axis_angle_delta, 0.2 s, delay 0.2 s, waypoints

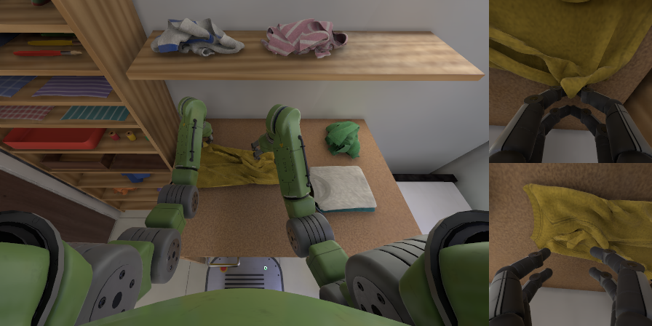R 529 -89 919, 29 5 -96, -19 98 0, 60, tips 18 -38 146, 18 38 147, -18 38 146, -18 -38 146. L 656 193 845, 29 5 -96, -12 99 2, 0, tips 18 11 147, 18 -3 145, -18 -4 145, -18 5 144. Base. Head 0 57. Camera 104 2 1500, 54 0 -84, 0 -100 0

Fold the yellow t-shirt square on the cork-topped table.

right position: 0.0 0.0 -0.1; rotation: 0.99 0.14 0.04 0.1; gripper: 6.0; thumb: 0.0 0.0 0.0; middle: 0.0 0.0 0.0; ring: 0.0 0.0 0.0
left position: -0.6 1.5 0.2; rotation: -0.11 -0.99 0.11 3.4; thumb: -0.1 -2.8 -1.6; index: 0.0 3.0 -2.2; middle: 0.0 3.1 -2.0; ring: 0.0 -3.1 -2.0
base: 0.0 0.0 0.0
